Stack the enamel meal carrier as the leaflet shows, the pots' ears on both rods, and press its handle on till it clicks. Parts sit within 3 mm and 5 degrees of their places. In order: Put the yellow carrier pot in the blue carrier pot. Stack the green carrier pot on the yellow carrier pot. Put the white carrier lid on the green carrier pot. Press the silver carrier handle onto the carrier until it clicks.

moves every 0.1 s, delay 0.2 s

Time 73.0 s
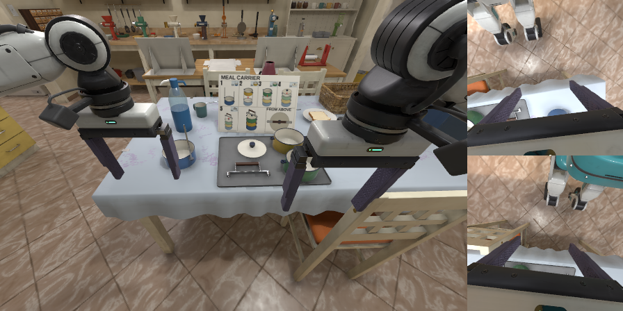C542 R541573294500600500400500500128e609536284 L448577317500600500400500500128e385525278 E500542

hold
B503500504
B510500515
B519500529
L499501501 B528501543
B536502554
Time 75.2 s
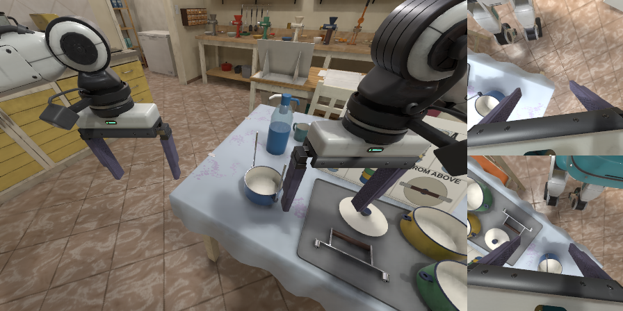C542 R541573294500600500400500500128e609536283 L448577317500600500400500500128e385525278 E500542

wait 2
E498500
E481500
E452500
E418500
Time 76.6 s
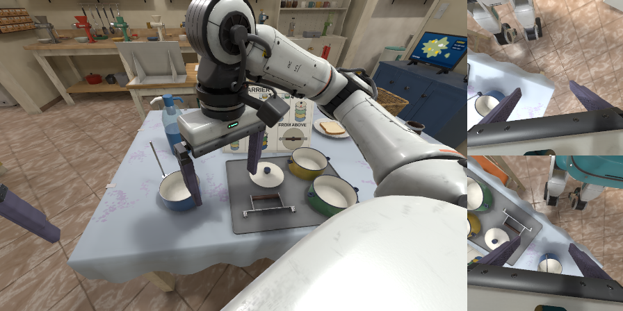C542 R494573306500600500420500440128e554536338 L405577269500600500420500440128e378525200 E463542

hold
hold
R505502503500502500497e509496499 L495500496
R512504508500504500489e523492498 L489500490
R522508514500508500500e540486494 L481500480
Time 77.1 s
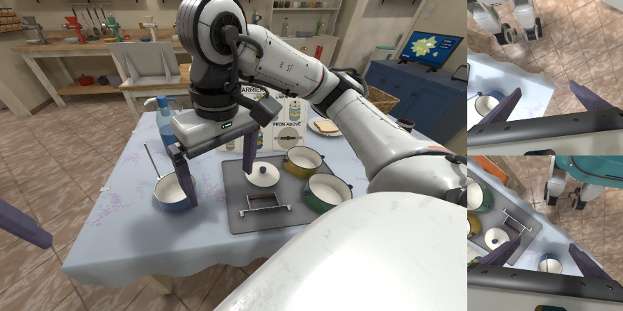C542 R494573307500600500420500440128e555535339 L404577267500600500420500440128e379525198 E463542

R530512520500512500480e551486489 L473500472
R537514524500514500500e556498485 L467500467
R540515527500515500490e556507481 L463499464
R541516528500516500500 L462500463
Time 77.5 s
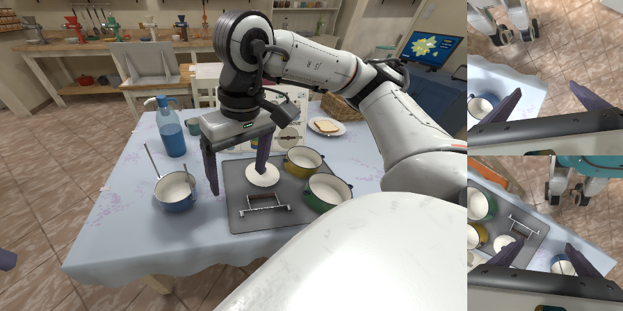C542 R506578315500600500411500454108e576532334 L393577256500600500420501440128e378527185 E463542

R541516528500516500491 L462500463
R542515528500516500500 L465500465
R542516528501516499490 L469500470
R541516528501516499500 L477500478
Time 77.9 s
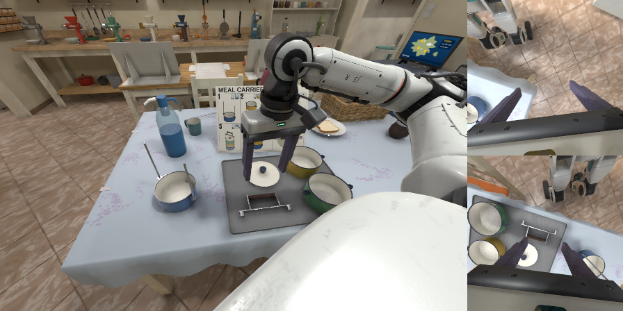C542 R524585327499600499403499476089e598536323 L377577241501600501420501440128e380531168 E463542

R541516528500516499490 L486500487
R542516528500516500500 L494500494
R542516528501516500491 L498500498
R541516528501516499500
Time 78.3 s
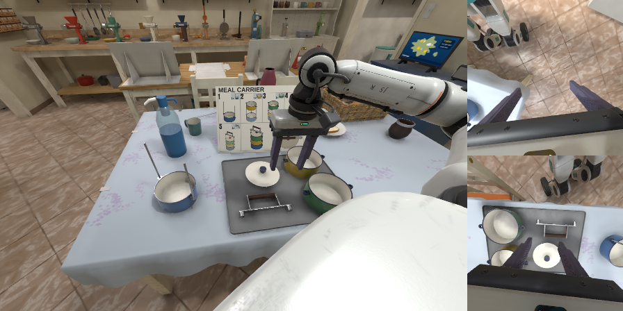C542 R543592339499600499400499501069e611536310 L370577234501600500420501440128e381532163 E463542

R541516528501516499490
R541516528501516500500
R542515528501516500491
R542515528500516499500
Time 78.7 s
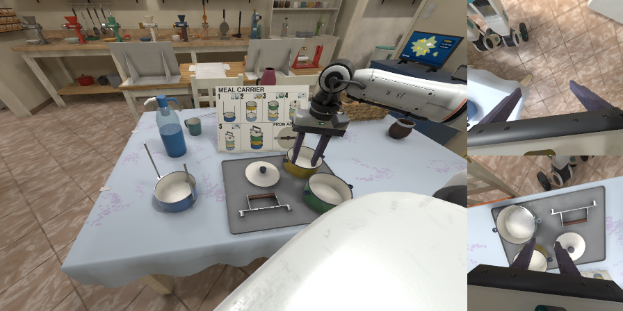C542 R561599352499600500403499525050e617535301 L370577234500600500420500440128e381532163 E463542

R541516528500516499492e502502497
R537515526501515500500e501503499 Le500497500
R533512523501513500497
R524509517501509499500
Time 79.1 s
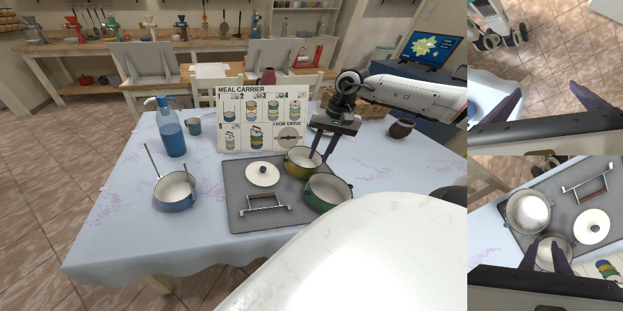C542 R578605363499600499412500547033e618535300 L370577234500600500420500440128e381532163 E463542

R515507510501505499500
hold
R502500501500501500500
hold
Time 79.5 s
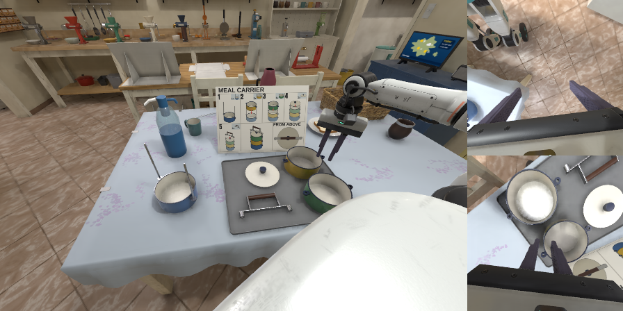C542 R586609368500600500417500555030e617536300 L370577234500600500420500440128e381532163 E463542

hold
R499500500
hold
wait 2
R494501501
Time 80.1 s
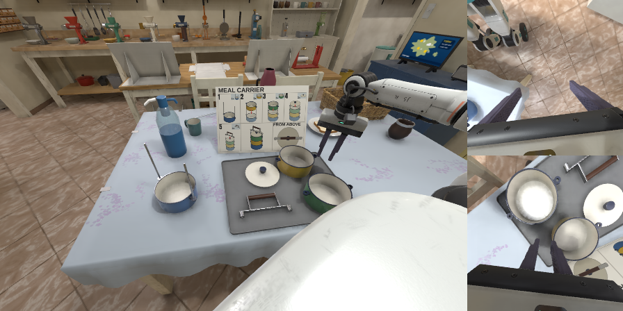C542 R586609369500600500417500556030e617536301 L370577234500600500420500440128e381532163 E463542

R487504502
R483511503
R483518503500501500500
R489524502
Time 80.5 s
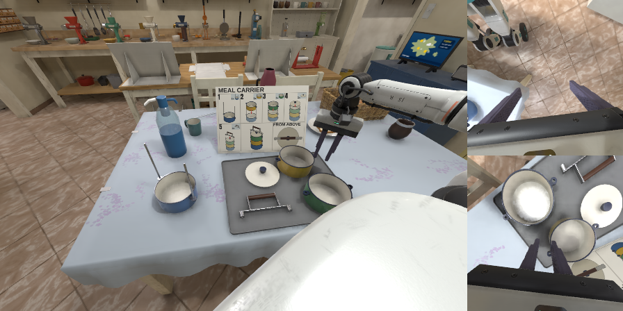C542 R581611369500600500417500556030e616536303 L370577234500600500420500440128e381532163 E463542

R497527500
R500523500
R500517500
R500509500
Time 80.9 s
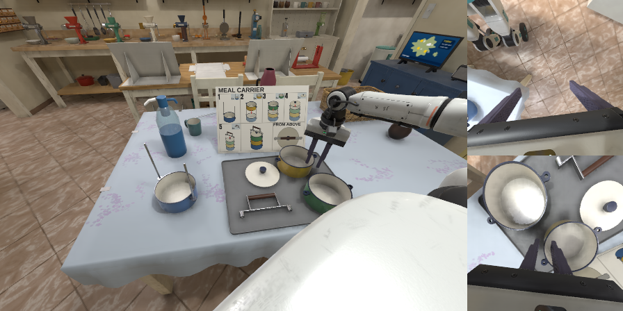C542 R579622370500600500417500556030e614537306 L370577234500600500420500440128e381532163 E463542

hold
hold
R500499500500500500470
hold
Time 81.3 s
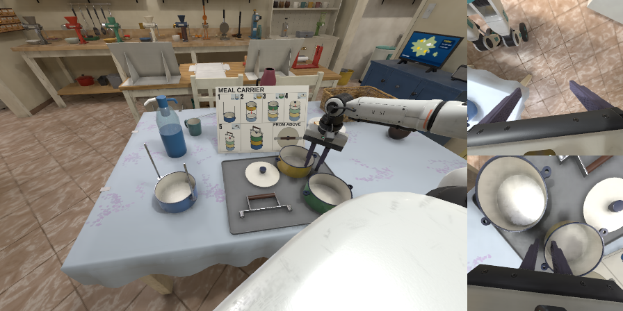C542 R579624370500600500417500556030e614537306 L370577234500600500420500440128e381532163 E463542

hold
hold
hold
hold
hold
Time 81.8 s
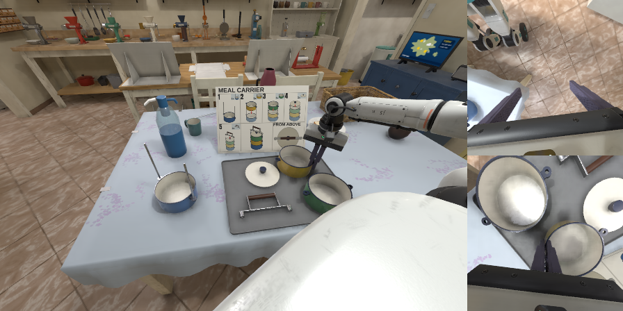C542 R579624370500600500417500556004e614537306 L370577234500600500420500440128e381532163 E463542

hold
R500494500
R498486500
R491476497501501500500
R481470493501503500500
R469469489500505501500
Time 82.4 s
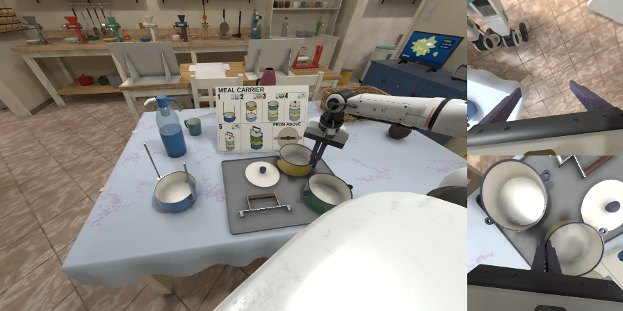C542 R577618369500600500418501557004e614537305 L370577234500600500420500440128e381532163 E463542

R460471486500506501500
R456473485500507501500
R456473484500507501500
R456474484499507501500
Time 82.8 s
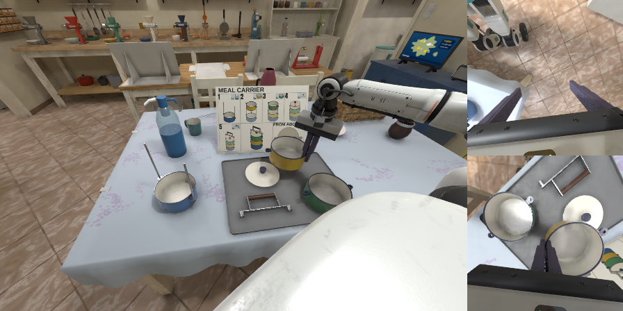C542 R561606364501600500423500564004e612537308 L370577234500600500420500440128e381532163 E463542

R456474484500507501500
R456473484500507501500
R456473484500507501500
R455473485500507501500e474495523 Le501500500
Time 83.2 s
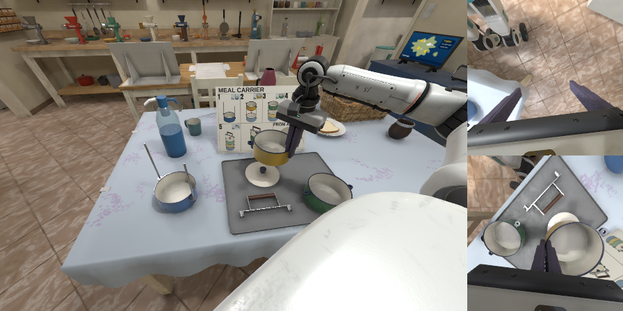C542 R542594356501600500431500572004e605538317 L370577234500600500420500440128e381532163 E463542

R456474485500507501500
R456473484500507501500
R456474484500507501500
R456473485500507501500
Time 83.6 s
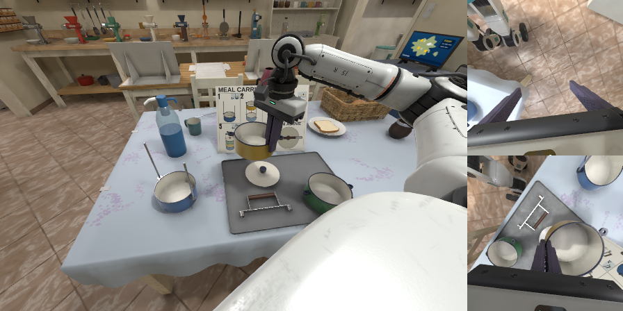C542 R523583350501600500439501579004e591535327 L370577234500600500420500440128e381531163 E463542

R456473484500506501500e460485517
R455474484501506501500e462474512
R455475484501507501500e462470508
R454477484500508501500e461468504
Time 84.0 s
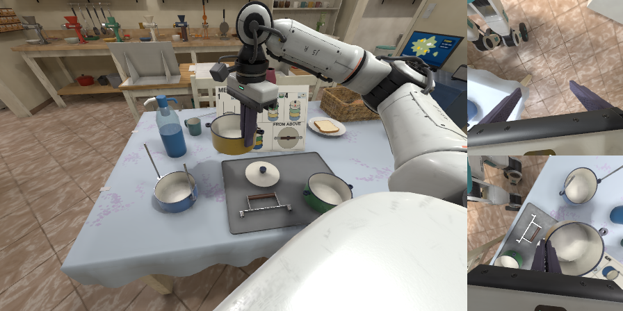C542 R504572343501600500447501585004e574528334 L370577234500600500420500440128e381531163 E463542

R453481484500508501500e459473502
R452485483501507501500e458480500
R451491482501507501500
R450497482501507501500
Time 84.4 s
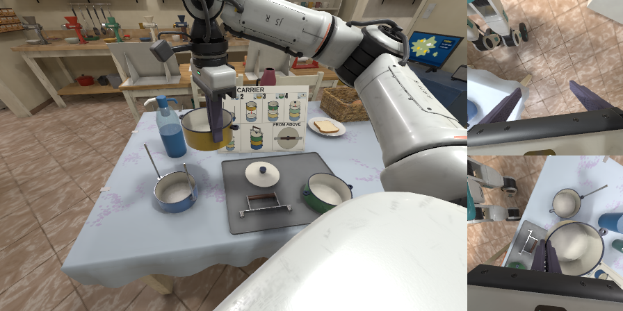C542 R483563335501600499458501591004e555516336 L370577234500600500420500440128e381531163 E463542

R450501483501507501500
R455506484501507501500
R461508486501506501500
R471507490501504501500
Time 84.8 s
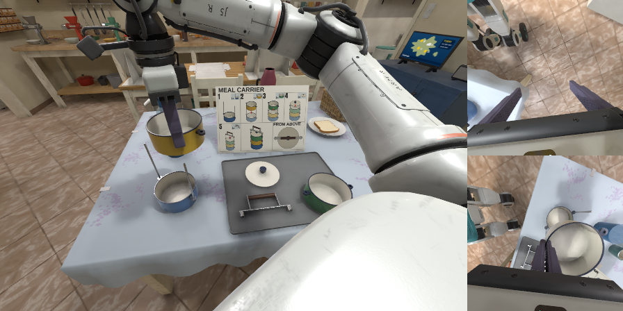C542 R462564328501600499468501595004e535513333 L370577234500600500420500440128e381531163 E463542

R482505494501503501500
R492502498
hold
hold
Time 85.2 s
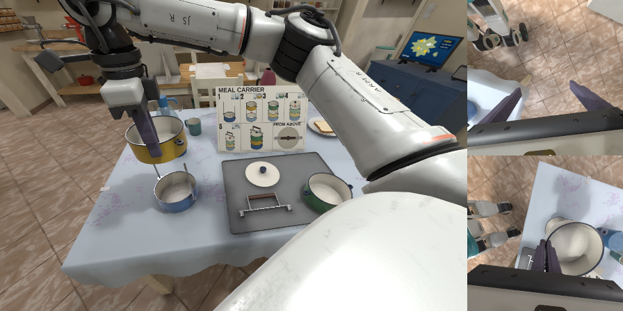C542 R453566324500600500472500596004e526514331 L370577234500600500420500440128e381531163 E463542

hold
hold
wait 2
R500506499
R499513499
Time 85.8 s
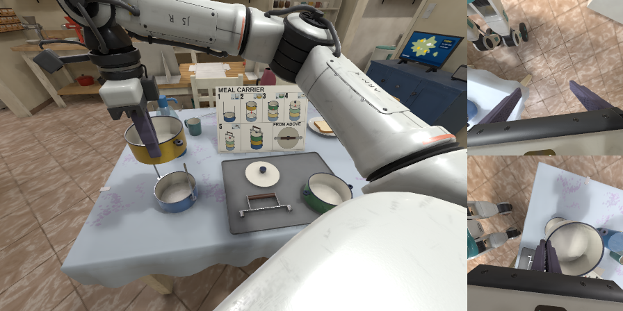C542 R453566325500600500472500596004e527514331 L370577234500600500420500440128e381531163 E463542

R499523500
R499530500500501501500
R500528499
R500520500
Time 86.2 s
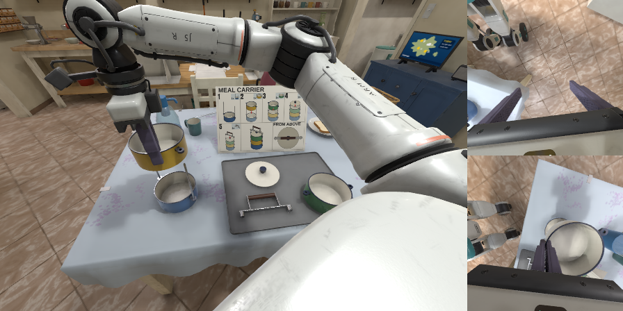C542 R453576324500600499473501596004e527519333 L370577234500600500420500440128e381531163 E463542

R500514500
R500511500
R500512501
R500515500
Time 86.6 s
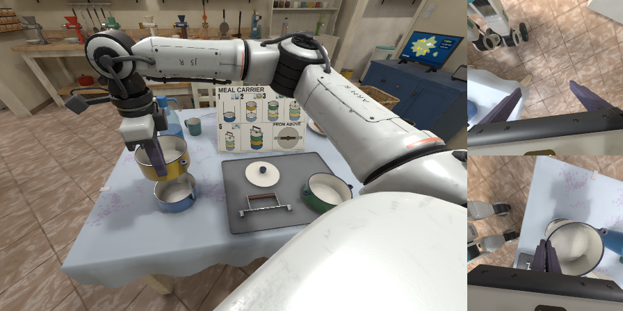C542 R453583324500600499473501596004e528522334 L370577234500600500420500440128e381531163 E463542

R500523500
R500530500e500511502
R500533500501500500500e501513502
R500533500e501515502
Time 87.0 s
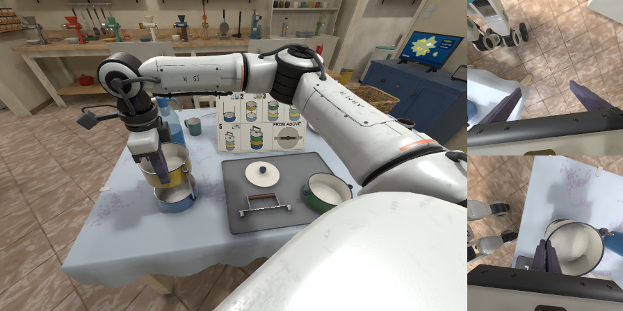C542 R453594324500600499473501596004e528527335 L370577234500600500420500440128e381531163 E463542

R500529500e499513501
R500523500e498509500
R500516500
R500510500
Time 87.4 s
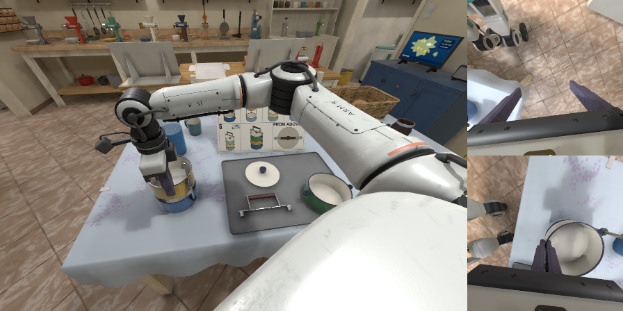C542 R453606324500600500473500596004e527532335 L370577234500600500420500440128e381531163 E463542

R500504500
R500501500
hold
hold
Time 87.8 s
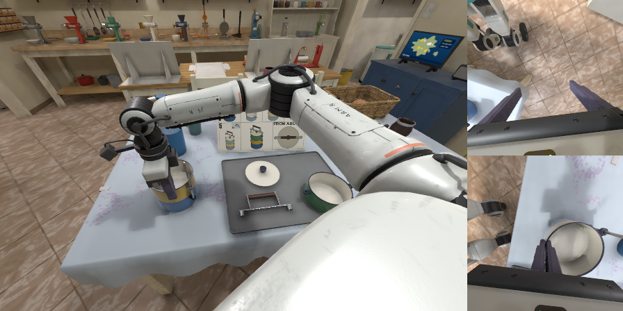C542 R453609324500600500473500596004e527533335 L370576234500600500420500440128e381531163 E463542

R500500500500500500522
hold
hold
hold
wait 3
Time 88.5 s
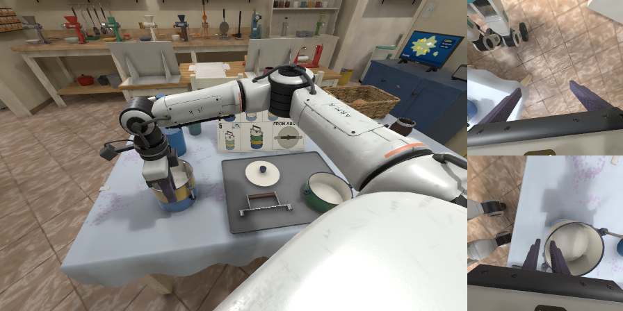C542 R453609324500600500473500596026e527533335 L370576234500600500420500440128e381531163 E463542

hold
R500494500
R500485500
R500472500
R500461500
R500452500
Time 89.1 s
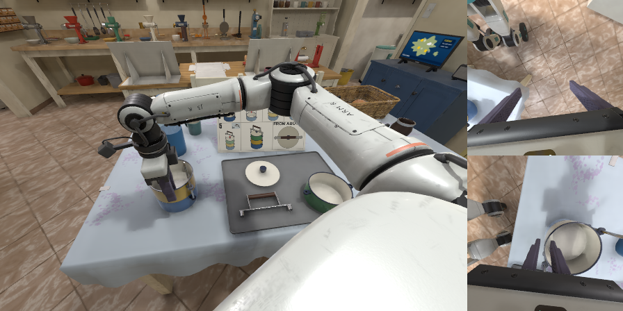C542 R453604324500600500473500596026e528530335 L370576234500600500420500440128e381531163 E463542

R502449500500501500500
R510451502500502500500
R521456506
R535470509500501499500
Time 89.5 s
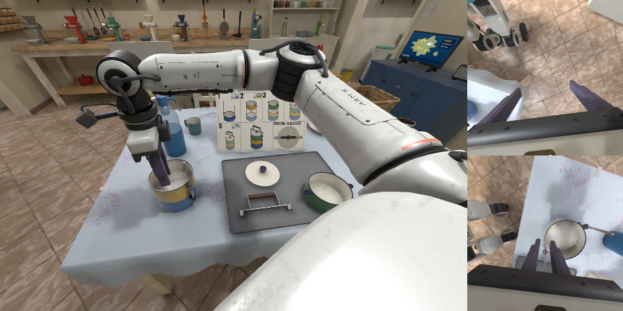C542 R454583324499600500474500597026e530520334 L370576234500600500420500440128e381531163 E463542

R546485511499501499500
R551496512499501499500e550500506
R552501513500501500500
R552505513500501499500
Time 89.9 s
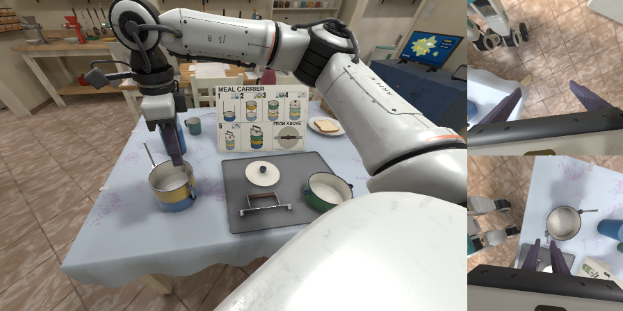C542 R470572329499600500476500597026e547518336 L370576234500600500420500440128e381531163 E463542

R551508513500501499500
R551511513500502499500
R551513512499502499503
R550516512
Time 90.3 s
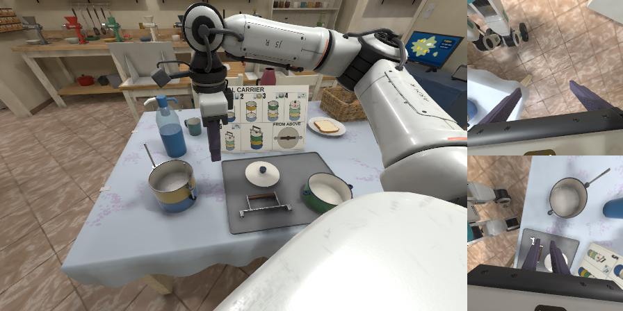C542 R493575334499600501477499597026e570523335 L370577234500600500420500440128e381531163 E463542

R549518512
R548519512500501499500
R548519512
R548520511500501499500
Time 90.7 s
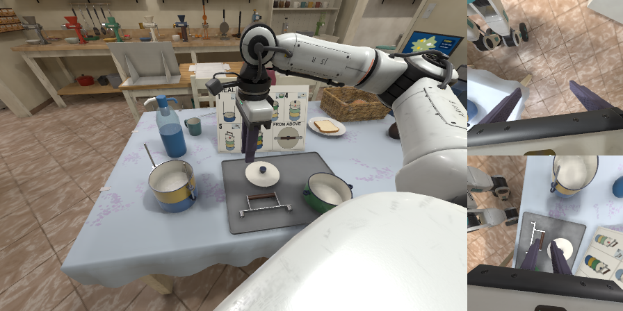C542 R514583339499600500479500598029e590530327 L370577234500600500420500440128e381531163 E463542

R548520512
R548519512500501500500
R548519512500502500500
R548519512
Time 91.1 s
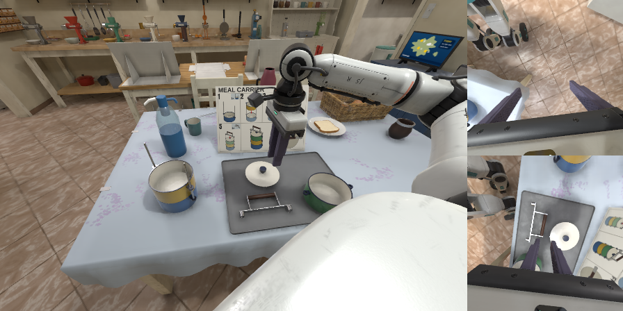C542 R535591345499600500480500598029e606536315 L370577234500600500420500440128e381531163 E463542

R548519512501501499500
R548519512501501499500e519508472 Le499500500
R548519512500501499500
R544518511500501500500
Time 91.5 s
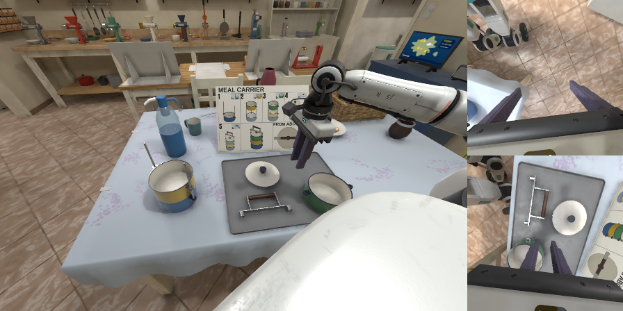C542 R557600350500600500482500598029e617539302 L370577234500600500420500440128e381531163 E463542

R540517509500501499500
R529511508
R518506505
R509503502
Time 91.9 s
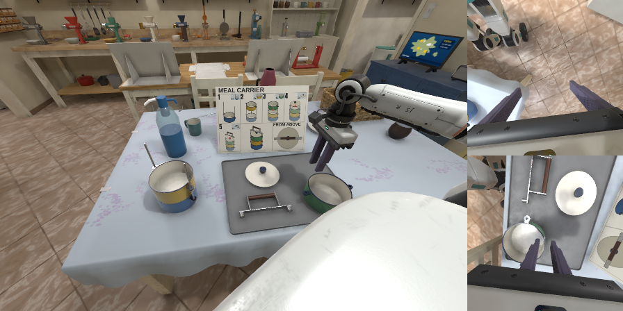C542 R575608354500600500483500599029e620541294 L370577234500600500420500440128e381532163 E463542

hold
hold
hold
hold
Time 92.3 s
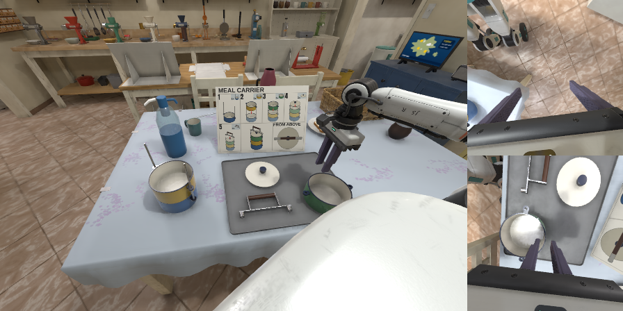C542 R578609355500600500483500599029e621541293 L370577234500600500420500440128e381532163 E463542

R500504500
R500510500
R500517500
R500522501
R500524501
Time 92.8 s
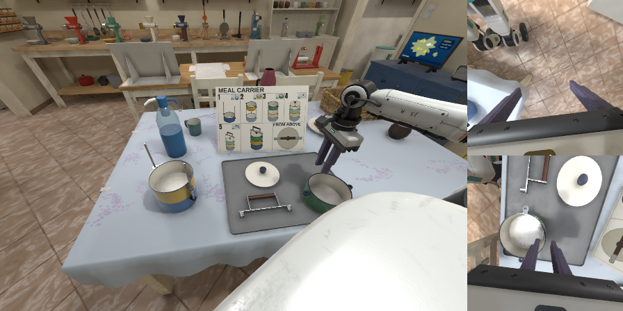C542 R578612355500600500483500599029e621540294 L370577234500600500420500440128e381532163 E463542

R500523500e499503501
R501518499
R500512500
R500506500
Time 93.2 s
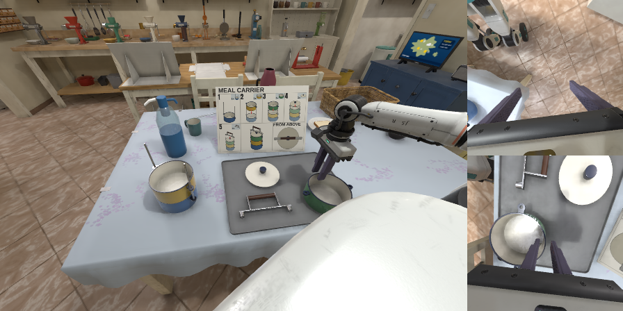C542 R578622355500600500483500599029e620541295 L370577234500600500420500440128e381532163 E463542

hold
hold
R500500500500500500471
hold
hold
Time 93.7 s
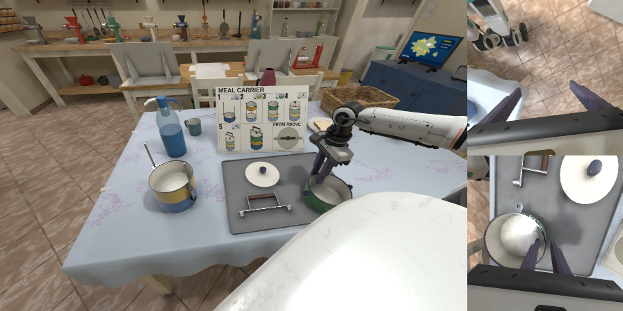C542 R578624355500600500483500599029e620541295 L370577234500600500420500440128e381532163 E463542

hold
hold
hold
hold
hold
